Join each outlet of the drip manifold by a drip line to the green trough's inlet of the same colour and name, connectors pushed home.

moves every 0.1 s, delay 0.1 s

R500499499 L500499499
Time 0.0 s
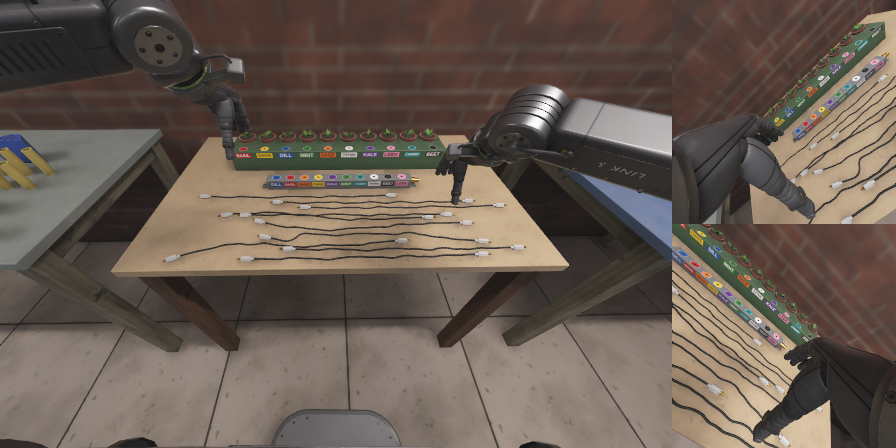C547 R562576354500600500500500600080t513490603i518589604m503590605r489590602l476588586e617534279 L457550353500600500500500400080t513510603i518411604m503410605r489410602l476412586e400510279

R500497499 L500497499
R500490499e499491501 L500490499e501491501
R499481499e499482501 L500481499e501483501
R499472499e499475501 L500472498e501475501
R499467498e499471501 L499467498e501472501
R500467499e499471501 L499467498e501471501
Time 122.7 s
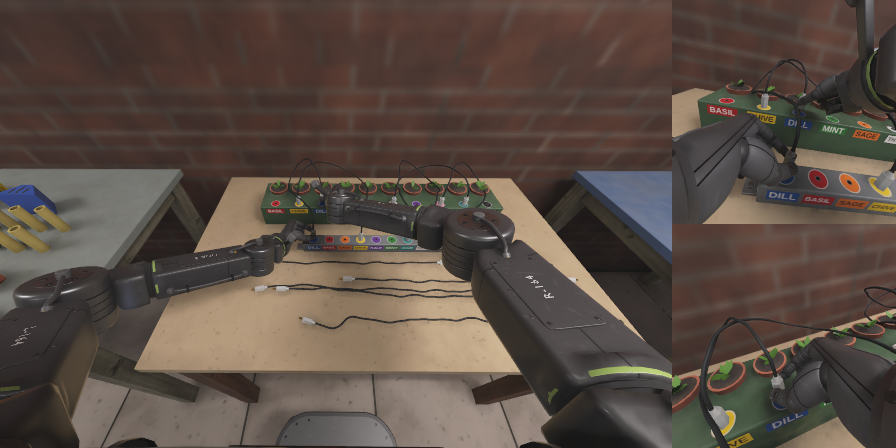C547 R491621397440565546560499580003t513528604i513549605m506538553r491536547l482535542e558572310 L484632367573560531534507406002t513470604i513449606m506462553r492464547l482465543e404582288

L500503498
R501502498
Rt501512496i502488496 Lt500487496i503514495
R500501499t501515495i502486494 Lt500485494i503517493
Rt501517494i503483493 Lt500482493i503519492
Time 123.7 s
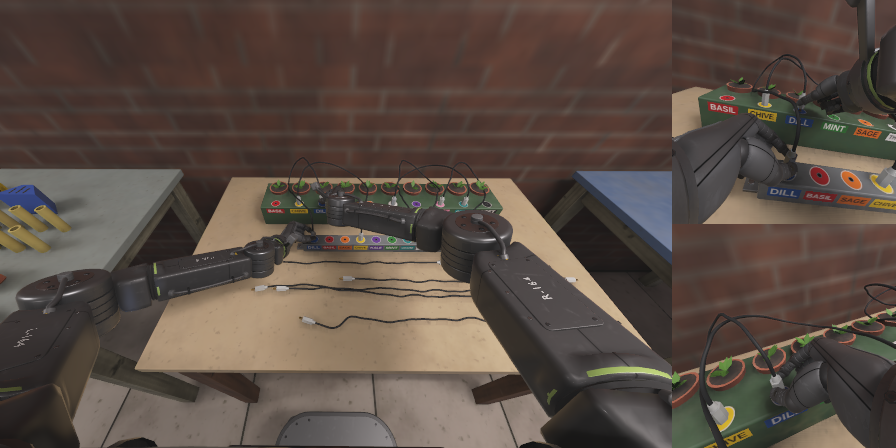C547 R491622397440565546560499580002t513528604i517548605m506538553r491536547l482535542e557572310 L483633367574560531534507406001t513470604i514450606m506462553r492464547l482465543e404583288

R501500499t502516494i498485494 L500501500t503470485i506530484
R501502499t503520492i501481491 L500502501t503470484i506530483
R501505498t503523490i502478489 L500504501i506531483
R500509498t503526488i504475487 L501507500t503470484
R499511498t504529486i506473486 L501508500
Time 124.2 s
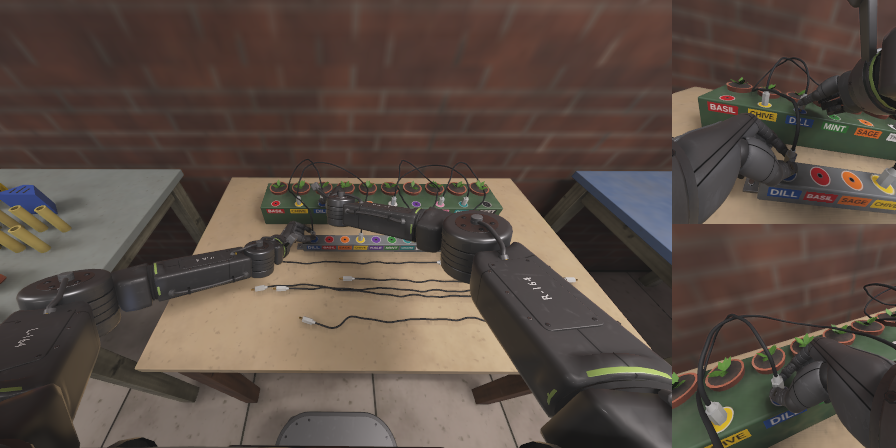C547 R491623397440565546561499580002t514528604i513548605m506538553r491536547l482535542e557573310 L483634367574560531534507406001t514470604i514450606m506462553r492464547l482465543e404583288

R499512498t504530485i506472484 L501509499
R499512498t503529485 L501510499
L501512499
R500505498
R500501498t500527486 Lt500471484i506531482
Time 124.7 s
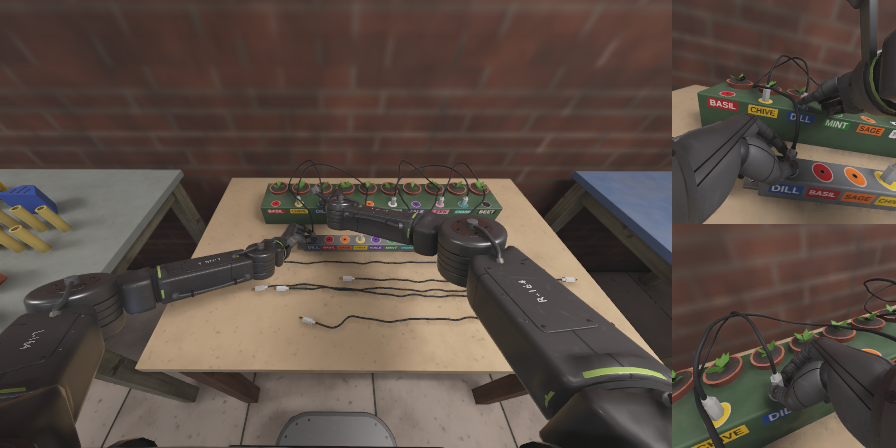C547 R491625397440565547561499580001t516530603i513549605m506538553r491536547l482535542e556575310 L483636368574560532534507406001t516469604i514450606m506462553r492464547l482465543e405585288

R500498499 L501505500
R500496499 L501501500
R500496499 L501498500t498471485
L501496499
Ri507470482 L501496499
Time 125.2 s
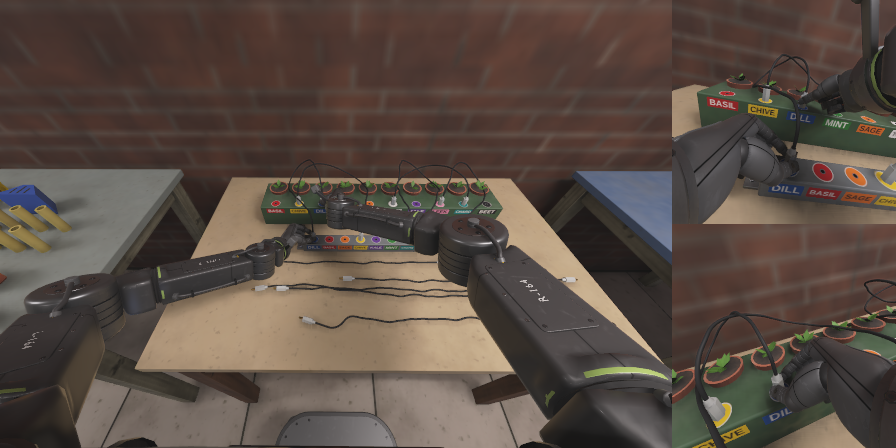C547 R491624397440565546561499580001t514530603i513549605m506538553r491536547l482535542e557574309 L483636368574560531534507406001t515470604i513450605m506462553r492464547l482465543e405585288

Rt501522490i505474487 L501496499
Rt500516494i504480492
Rt500519492i504478490 Lt499475488i505526487
Rt501523490i505475487
Rt503526488i506472485 Lt501472486i506528485
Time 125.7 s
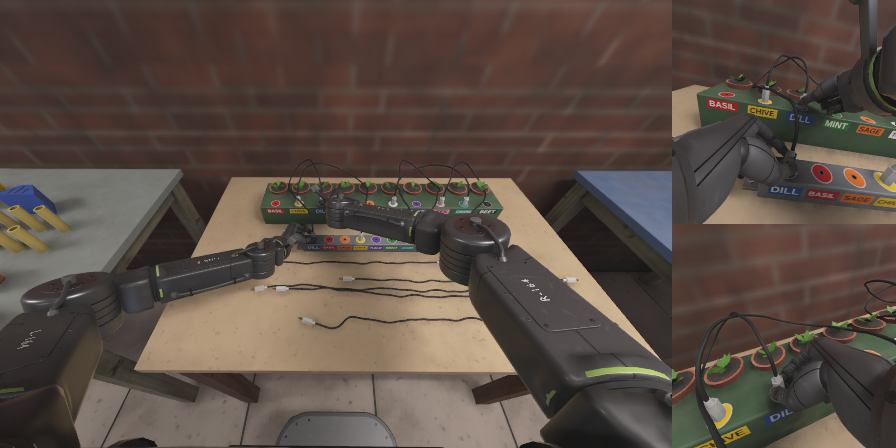C547 R491624396440565546560499580002t513529604i513549606m506538553r491536547l482535542e557574309 L483635367573560531534507406001t513470604i513450605m506462553r492464547l482465543e405585287

Rt502523490i505475487 Lt501475488i505526487
R501499498t501510497i502489496 L500500499t500489496i502511496
R501500498t500499500i500501500 L500501499t500501500i500499500
Rt500499500i500501500 Lt500501500
Rt500498500i500501500 Lt500501500i500498500
Rt500498500i500501500 Lt500502500i500498500
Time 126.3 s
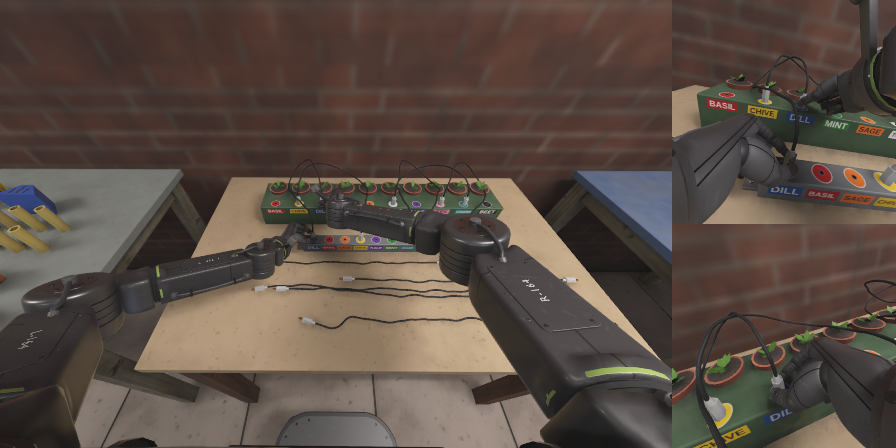C547 R491624396440565546560499580004t513527604i513551606m506538553r491536547l482535542e557574309 L483635367573560531534507406004t513472604i513448606m506462553r492464547l482465543e405585288

Rt500496500i500504500 Lt500504500i500496500
Rt500494500i500508499m500500502r500500501l500499501 Lt500508500i500494500m500500502r500500503l500501501
Ri500506499m500499506r500498505l500498504 Lt500506500i500496500m500502506r500502505l501502504
Ri500503500m500500505r500499504l500499503 Lm500501507r500503504l501503504
Rm500500505r500499506l501499505 Lm500501506r500501504l500501504
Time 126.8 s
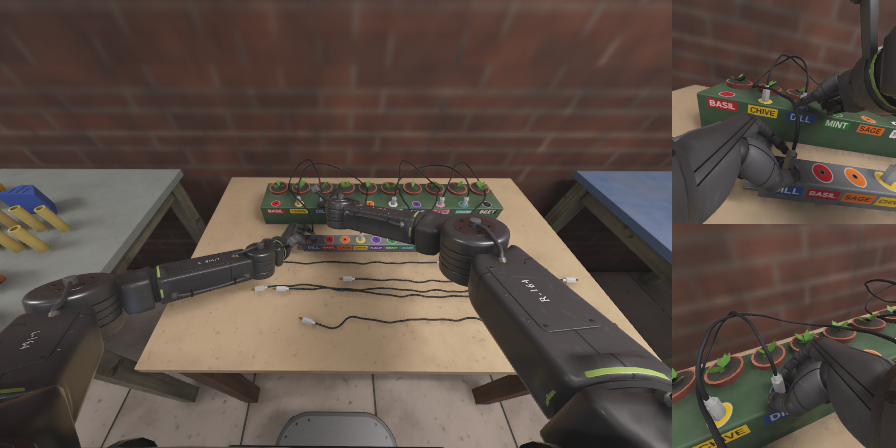C547 R491625396440565546560499580013t513522604i513558605m506537555r491535548l481534544e557574309 L483636367573560531534507406013t513479604i513442606m506463555r492464550l482466544e405585288

R501499498m500500504 Lm499500504r500501504l500500503
R502497497t500500501m500499504r501499503l501500503 L499497498r500500503
R505494495m500500502r500500501 L496495497
R510487492500499500500r500500501l500500501e517488502 L491490494l500500501
R514478488499497499500r500500501e526482503 L486484491500500501500e485484497
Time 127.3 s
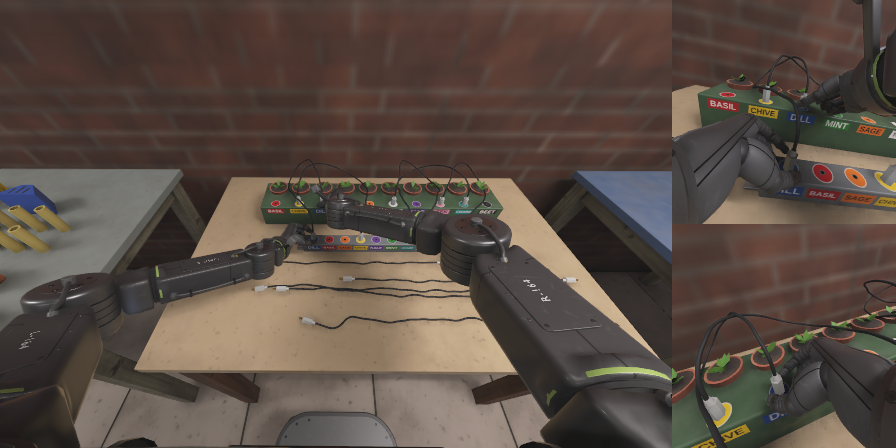C547 R492624395440565546560499580014t512521605i513559606m506537562r492534555l482533549e559573309 L483635367573560531534507406014t513480604i513442606m505464562r492466555l482467549e404584287

R518464485497493496500e534471504 L483473487498501503500m500500501
R520450483496488492500e539459503 L483463482497502506500
R520437482494482489500e539445502 L485451476494502510500
R519428481492478485500 L487443471492503514500
R523430478491477482500 L489439469491503517500
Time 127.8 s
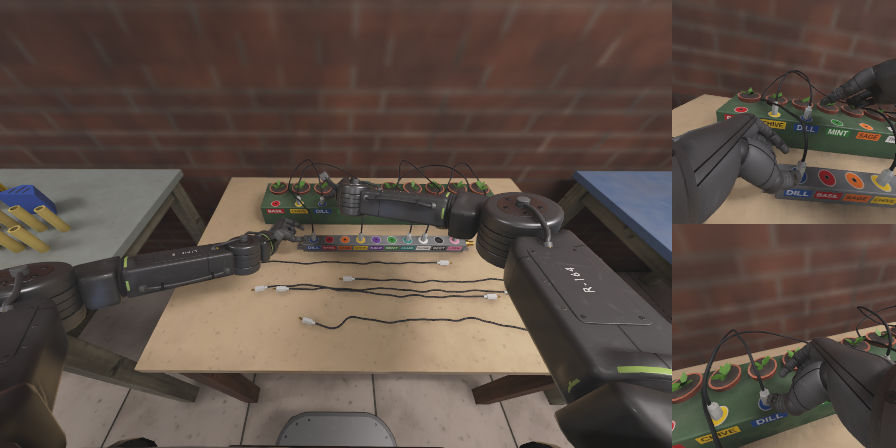C547 R498610391440571538552498586014t513521605i513559606m506537562r492534555l482533550e571562310 L477625362571565529533506406014t513480604i513442606m505464562r492466555l482467550e396573286

R530439474491478480500 L490439468490504519500
R541458468491482478500e534450484 L488448471489504521500
R552475462492486475500e537460480 L485460475489504524500e496452499
R561491457493489473500e539468476 L480475482490503526500e501461503
R566500454494492472500e540476474 L475488488491503529500e505469505
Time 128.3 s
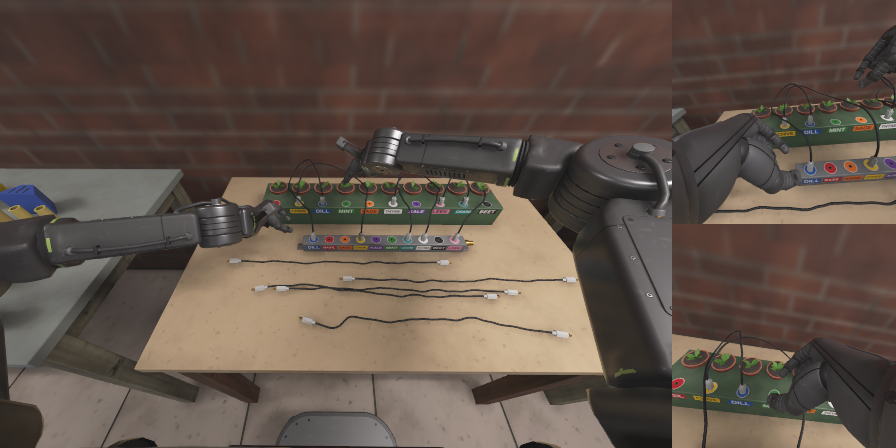C547 R514589378458590514526497597014t513521605i513559606m506537562r492534555l482533550e589537304 L470603350550585516528502404014t513480604i513442606m505464562r492466555l482467550e390549285

R569506453494493472500e539481472 L472498493491502530500e508476508
R570508453495494472500e538485471 L471503495491502531500e511480509
R571512456494494471500e535489470 L470505497492502531500e513483513
R572514460495494471500e532493471 L470506497492502531500e515481513
R573518465494494471500e530498472 L470507497492501532500e520476516
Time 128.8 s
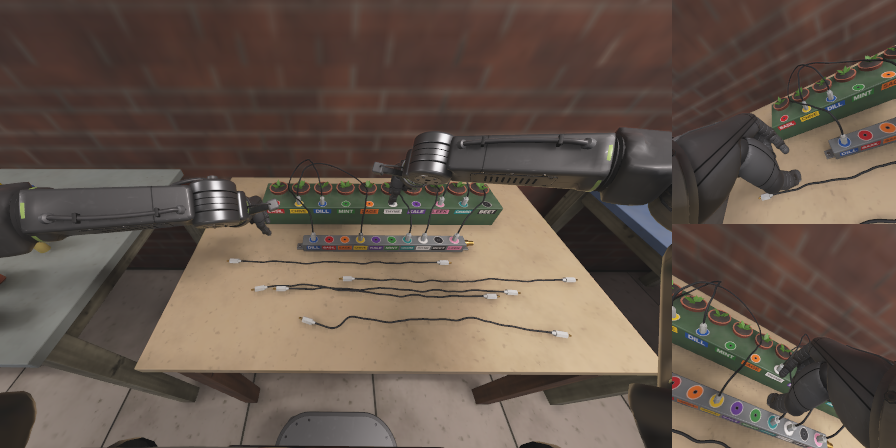C547 R542592361494600506516495599014t513521605i513559606m506537562r492534555l482533550e604531293 L458603347513599504525501403014t513480604i513442606m505464562r492466555l482467550e393540288

R575522470495494471500e527502474 L469507497492501532500e524469516
R576525474495494471500 L469507497492501532500e527470517
R576527477495494471500 L469507498492501531500e530470517
R572526479495495473500 L471507498493501530500e531473517
R566524481495495475500 L473506498494501527500e533475516
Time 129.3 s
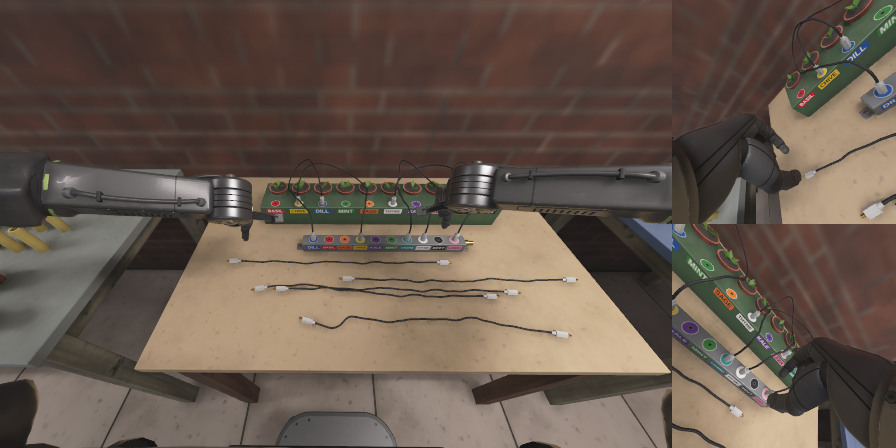C547 R569600351528596501507497600014t513521605i513559606m506537562r492534555l482533550e613532284 L446606346476597494523500403014t513480604i513442606m505464562r492466555l482467550e400531292

R552519484496496480500 L478505498495501522500e530480514
R537513488497497485500e511511488 L484503498497501516500e524485510
R522507493 L490502499498500509500e516491507
hold
R504501498500500498500
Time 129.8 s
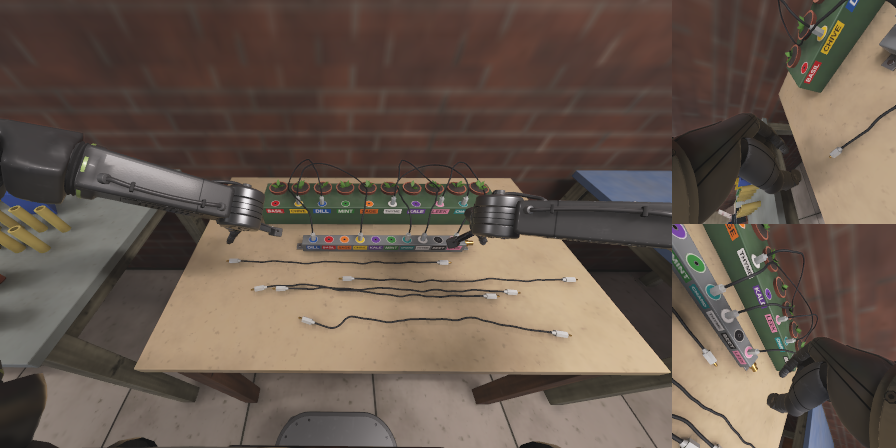C547 R590608346552585499501501600014t513521605i513559606m506537562r492534555l482533550e619537277 L436607346449585489522500402014t513480604i513442606m505464562r492466555l482467550e411523297

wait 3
R499499499
hold
R498499499 L499500498
R498499499 L498500498
hold
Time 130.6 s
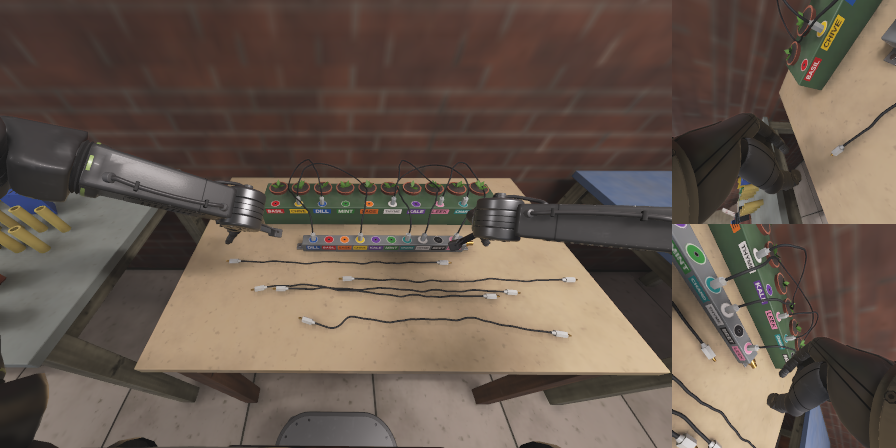C547 R591608345553585499501501600014t513521605i513559606m506537562r492534555l482533550e619537277 L436608346449585488522500402014t513480604i513442606m505464562r492466555l482467550e411523297

hold
hold
hold
B495499500
B483496500
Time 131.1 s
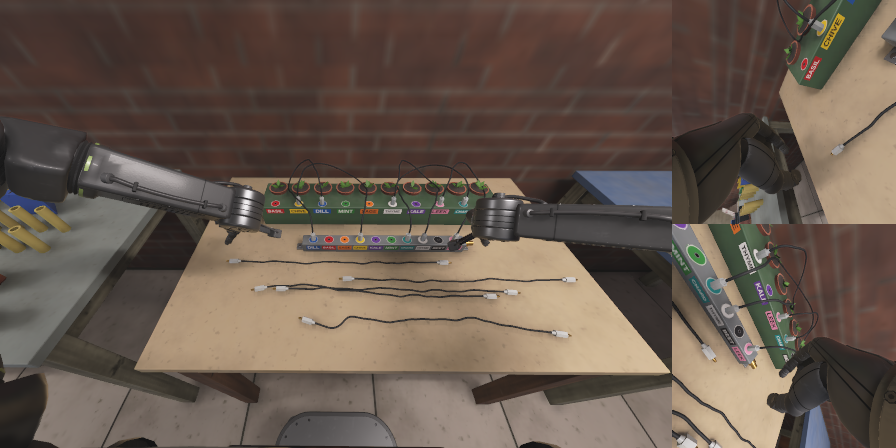C547 R591608345553585499501501600014t513521605i513559606m506537562r492534555l482533550e619537277 L436608345449585488522500402014t513480604i513442606m505464562r492466555l482467550e411523297

B470492499
R501497494 B458489498
B448487498
B442485498
L500500500 B441484498
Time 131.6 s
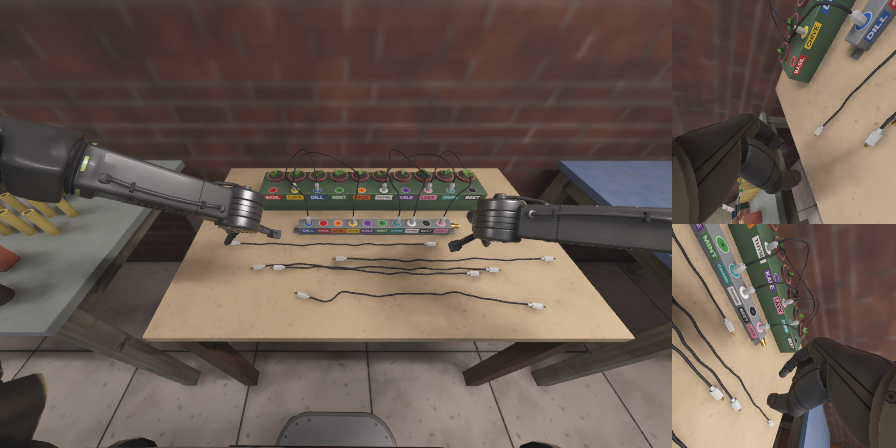C547 R591608345553585499502500600014t513521605i513559606m506537562r492534555l482533550e618537279 L436608345449585488522500402014t513480604i513442606m505464562r492466555l482467550e410523300

B443485497
B448487498
B456489498
B467491499
B480495499
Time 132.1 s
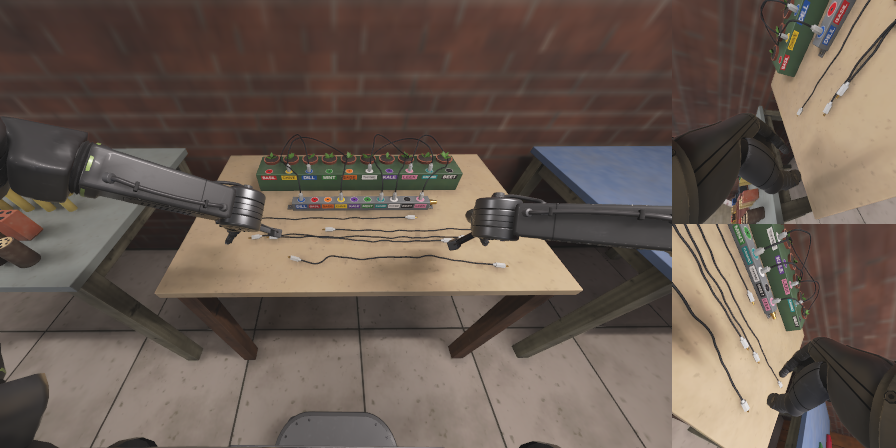C547 R591608346553585499501500600014t513521605i513559606m506537562r492534555l482533550e618537281 L436608346448585488522500402014t513480604i513442606m505464562r492466555l482467550e410524301

hold
hold
hold
hold
hold
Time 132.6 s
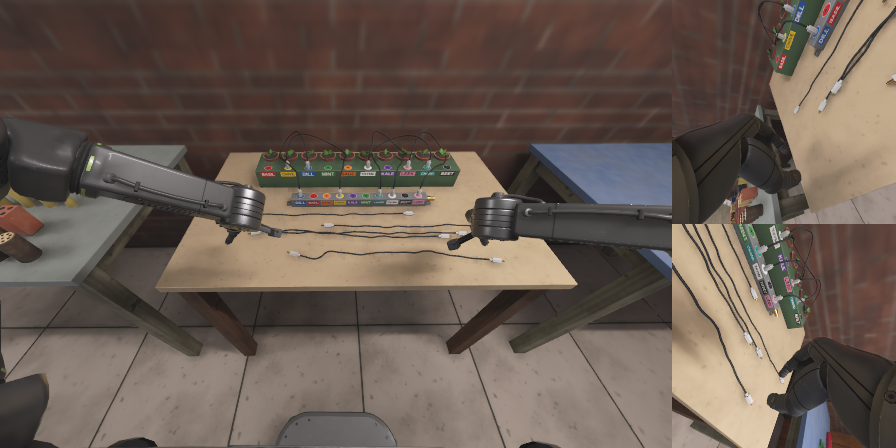C547 R591609345553585498501501600014t513521605i513559606m506537562r492534555l482533550e619537276 L436608346449585488522499402014t513480604i513442606m505464562r492466555l482467550e411523297

hold
hold
hold
R499504505500500499500t500502500i499498500 L499505505500500501500
R499509509500500498500t500506500i500494500 L499510510500500502500
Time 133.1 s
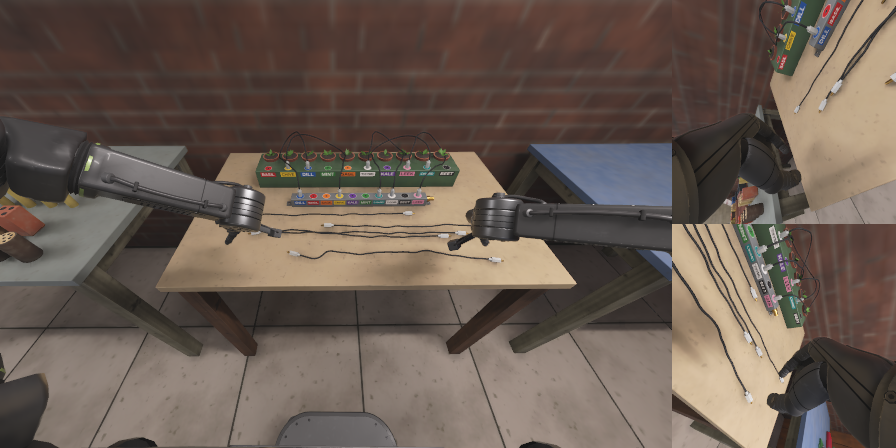C547 R591608346553585499501501600014t513521605i513559606m506537562r492534555l482533550e619537277 L436608346449585488522500402014t513480604i513442606m505464562r492466555l482467550e411523297

R499520519500500496500 L500520522499500504500
R498530530500499494500t500506500i500494500 L500531533499500506500
R498538539500499492500t500506500i500494500e472525539 L500540543498500508500
R497543544500499491500t500502499i500497499e466529541 L500545548498500508500
R497546546501499491500t501510497i502489497m500500499r500500499e464537539 L500547550499500509500
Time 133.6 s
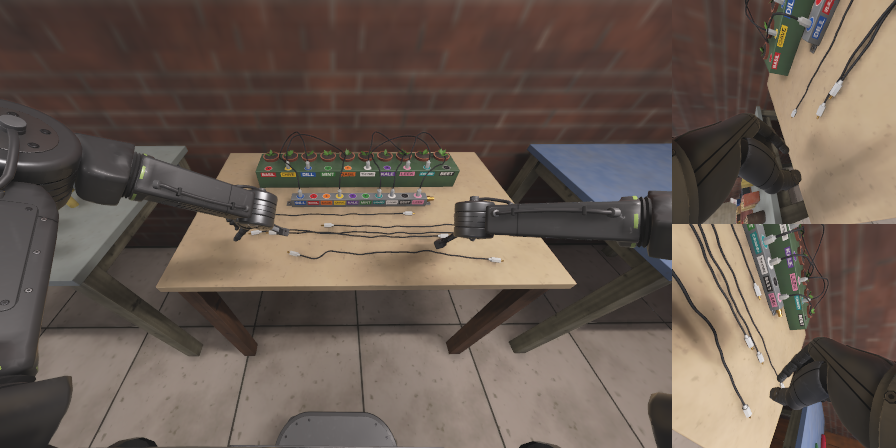C547 R591618356559581498501501600001t513529605i513550606m506537562r492534555l482533550e613540286 L436618357443581486523499403014t513480604i513442606m505464562r492466555l482467550e418531304

R497546545501499491500t500502500i500498500m499500500r500499500 L500547550499501509500
R497544544501498491500t500507498i501493498r500500499e460544530 L500545549499501509500e541564515
R497541541501498491500t502515494i503486493m500500498r500500498l501500498e461548525 L500542546499501508500e537571507
R497534533501499493500t500498501i500502501m500500501r500500501l501500500 L500535536500501506500e529565501
R498525523501499495500r500500501l500500501 L499526524500501505500e524552498
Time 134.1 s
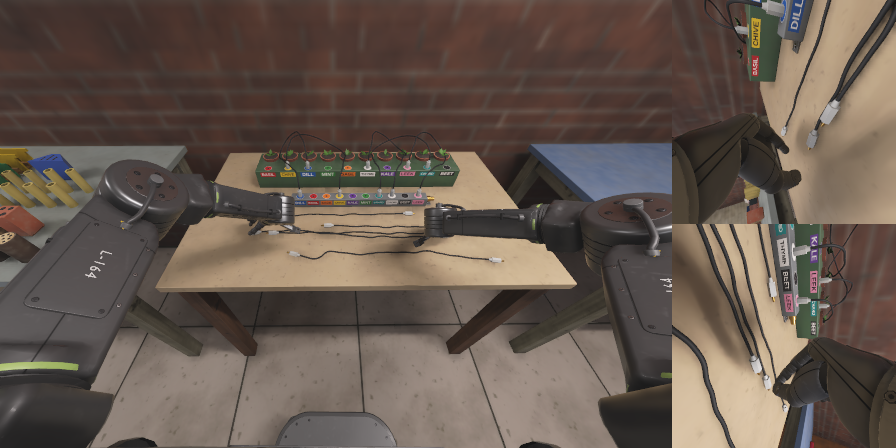C547 R590635374568573499500501600000t513535603i514543604m505537561r492534554l482533549e598555300 L435636377434573484523499403014t513480604i513442606m505464562r492466555l482467550e434552311

R499514513 L498515512e515533497
hold
hold
L499500500
hold
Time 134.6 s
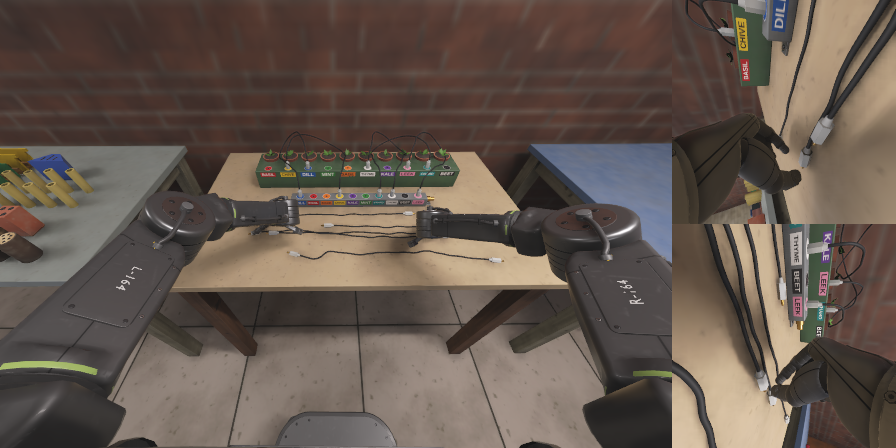C547 R590641378571571500500500600000t513532605i514547606m505537563r492534555l482533550e591563303 L435641381431571484522500402014t513480604i513442606m505464562r492466555l482467550e439565311

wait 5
R500499498
hold
hold
R500499499
hold
hold
hold
R508500498 L500505497
R516502497 L501510494500499500500
